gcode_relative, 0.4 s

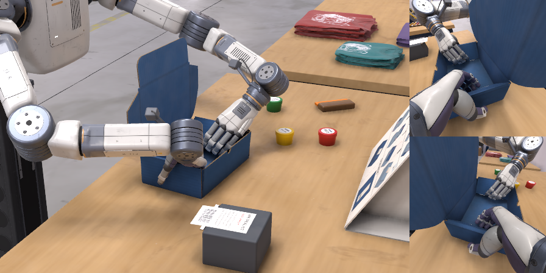R 495 -157 835, -52 7 -85, 13 99 0, 49, tips 15 15 124, 21 79 125, 4 78 125, -12 80 122, -28 82 109. L 518 60 836, -52 6 -85, 11 99 0, 50, tips 15 -15 124, 21 -80 125, 4 -80 125, -13 -80 121, -27 -82 109. Base. Camera 1137 -1439 1571, -36 84 -41, 92 39 0

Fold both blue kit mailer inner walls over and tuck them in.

T1 G91 G1 X-0.1 Y0.0 Z-7.1 A-0.1 B-1.8 C0.0 S41.0
T1 M100 (thumb) -0.1 5.1 0.0
T1 M100 (index) 0.0 -5.2 -0.1
T1 M100 (middle) 0.4 -1.0 0.0
T1 M100 (ring) 0.1 0.7 1.1
T1 M100 (little) 0.0 -5.2 0.0
T2 G91 G1 X0.9 Y0.8 Z-6.7 A-0.1 B-2.1 C0.0 S43.1
T2 M100 (thumb) 0.5 -4.6 -0.4
T2 M100 (index) 0.5 4.3 -0.4
T2 M100 (middle) 0.0 -1.6 0.0
T2 M100 (ring) 0.1 4.1 1.1
T2 M100 (little) -0.1 5.2 0.0
